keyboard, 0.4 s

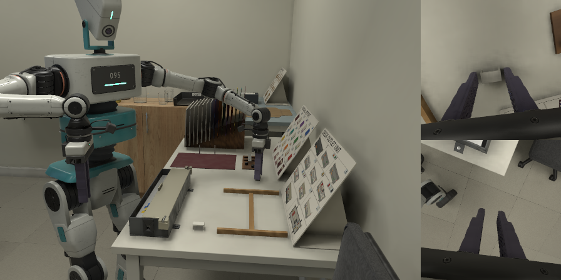R -352 431 969, 0 100 0, 12 0 -99, 23. L 211 555 1491, 0 100 0, 26 0 97, 48. Base. Camera 579, 0 26 97, 100 -1 0

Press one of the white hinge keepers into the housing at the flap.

L> f2 x40
